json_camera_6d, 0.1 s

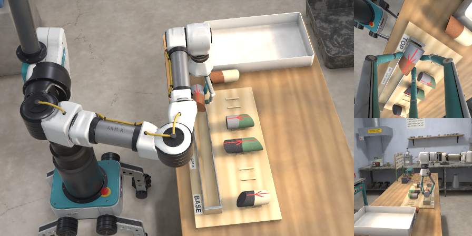R 84 -74 1698, 6 59 80, 99 -10 0, 46, tips 0 -37 199, 19 16 198, -22 16 197. Camera 2228, -6 -59 -80
{"arm": {"position": [0.084, -0.074, 1.698], "rotation": [-0.086, -0.798, 0.596, 0.995, -0.104, 0.005], "gripper": 0.046, "thumb": [0.000, -0.037, 0.199], "index": [0.019, 0.016, 0.198], "middle": [-0.022, 0.016, 0.197]}}

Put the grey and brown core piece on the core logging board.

{"arm": {"position": [0.086, -0.070, 1.704], "rotation": [-0.103, -0.791, 0.602, 0.993, -0.117, 0.016], "gripper": 0.031, "thumb": [0.000, -0.016, 0.195], "index": [0.012, -0.002, 0.193], "middle": [-0.019, 0.005, 0.195]}}
